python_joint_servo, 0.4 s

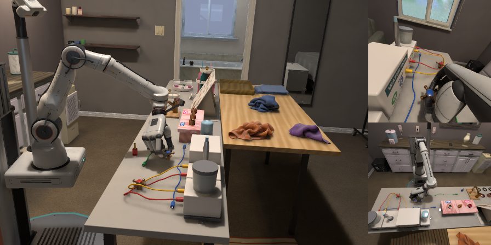R joints -6 17 105 -69 84 126, 608 -115 44, 33 -16 -93, -46 -89 0, 9, tips 24 44 154, 25 87 157, 9 62 95, -14 58 85, -30 58 77. Torso joints 350. Base. Camera 547 -1403 672, 9 94 -34, 100 -8 4
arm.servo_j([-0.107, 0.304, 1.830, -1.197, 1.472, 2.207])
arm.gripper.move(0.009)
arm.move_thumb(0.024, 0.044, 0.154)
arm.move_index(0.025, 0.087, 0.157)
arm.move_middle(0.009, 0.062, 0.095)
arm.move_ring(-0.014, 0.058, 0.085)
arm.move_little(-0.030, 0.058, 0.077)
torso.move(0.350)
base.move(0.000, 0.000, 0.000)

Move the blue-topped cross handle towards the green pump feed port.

arm.servo_j([-0.106, 0.382, 1.787, -1.195, 1.440, 2.247])
arm.gripper.move(0.000)
arm.move_thumb(0.025, 0.051, 0.152)
arm.move_index(0.026, 0.080, 0.154)
arm.move_middle(0.009, 0.063, 0.090)
arm.move_ring(-0.014, 0.060, 0.080)
arm.move_little(-0.030, 0.059, 0.073)
